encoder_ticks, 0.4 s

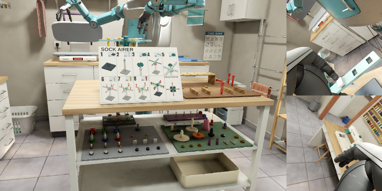R joints 21 68 26 97 70 -100 -3, 389 -551 1312, 0 0 -100, 100 0 0, 96, tips 15 -12 123, 21 106 124, 4 106 125. L joints 106 70 -103 118 124 -64 -74, 359 229 1224, 20 -5 -98, 32 95 2, 18, tips 15 -24 124, 16 -70 126, 7 -43 74. Torso joints 500. Base. Camera 1560 1115 1208, -78 -56 -27, -59 81 2
2287,2819,2346,3151,2840,915,2012,96,15,-12,123,21,106,124,4,106,125,3250,2848,879,3385,3458,1322,1209,18,15,-24,124,16,-70,126,7,-43,74,500,0,0,2048

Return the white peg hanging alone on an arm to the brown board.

2286,2818,2349,3152,2840,914,2012,96,15,-12,123,21,106,124,4,106,125,3217,2725,894,3300,3505,1304,1124,18,15,-23,124,16,-69,126,6,-43,74,500,0,0,2048
